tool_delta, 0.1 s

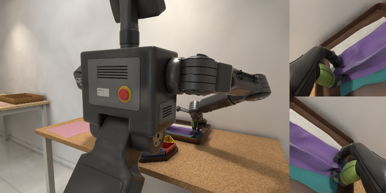R 308 361 994, 3 98 18, 51 -17 84, 28, tips 15 27 123, 24 68 125, 6 70 125, -10 40 65, -21 39 59. L 137 362 1101, 15 98 9, -53 16 -84, 25, tips 15 -28 124, 24 -67 125, 6 -69 125, -10 -41 65, -22 -39 59. Base. Camera 386, 0 14 99, 100 -1 0

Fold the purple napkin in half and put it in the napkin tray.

R500496499500500500502t500497501i500501500m500500500r500500500l500500500 L500503500500500500505t500505501i500498500m500500500r500500499l500500500 B500500500
